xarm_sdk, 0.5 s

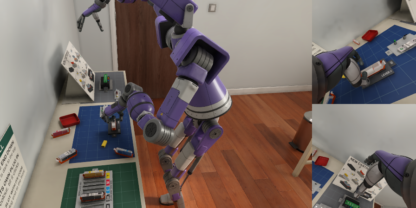R 479 -369 428, 0 0 -100, 100 0 0, 96, tips 15 -12 123, 21 106 124, 4 106 125, -13 107 122. L 386 3 48, 1 -6 -100, -100 -2 -1, 13, tips 17 -27 106, 17 -67 108, 6 -43 74, -10 -40 66. Base. Camera 360 1001 773, -16 -84 -52, -98 17 4
right.set_servo_cartesian([479.5, -368.9, 428.4, 179.9, 0.0, 90.0])
right.set_gripper_position(850)
right.move_thumb(14.9, -12.0, 123.1)
right.move_index(21.1, 105.6, 124.2)
right.move_middle(3.9, 106.3, 125.3)
right.move_ring(-12.6, 106.7, 121.6)
left.set_servo_cartesian([386.0, 3.1, 47.7, -179.6, -3.3, -89.1])
left.set_gripper_position(119)
left.move_thumb(17.2, -26.9, 106.1)
left.move_index(17.5, -67.4, 108.1)
left.move_middle(6.4, -43.4, 73.8)
left.move_ring(-9.8, -40.4, 65.7)
base.move(0.0, 0.0, 0.0)

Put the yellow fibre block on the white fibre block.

right.set_servo_cartesian([479.5, -368.8, 428.4, 179.9, 0.0, 90.0])
left.set_servo_cartesian([408.6, 56.1, 53.9, -178.7, -1.7, -97.5])
left.move_thumb(17.9, -26.6, 106.8)
left.move_index(17.4, -67.5, 108.1)
left.move_middle(6.4, -43.4, 73.9)
left.move_ring(-9.8, -39.9, 65.0)
base.move(0.0, 0.1, 0.0)
